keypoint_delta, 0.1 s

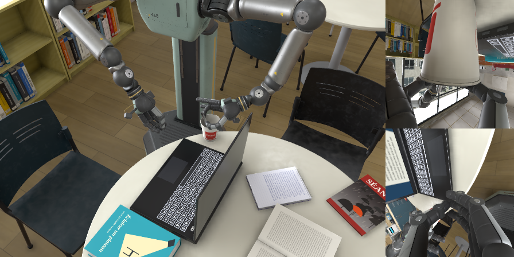R -139 906 878, 53 79 -32, -67 62 40, 0, tips 0 -8 144, 23 2 146, 0 6 148, -23 2 146. L 30 909 910, -91 36 -20, 21 0 -98, 31, tips 0 22 129, 23 -102 129, 0 -26 131, -23 -101 131. Camera 1014, -1 72 69, 100 2 0

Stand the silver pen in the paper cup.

R500500500t500502499i500500500m500497499r500500499 L515490503499500504500499496t500501500i500500500m500505500r500499499
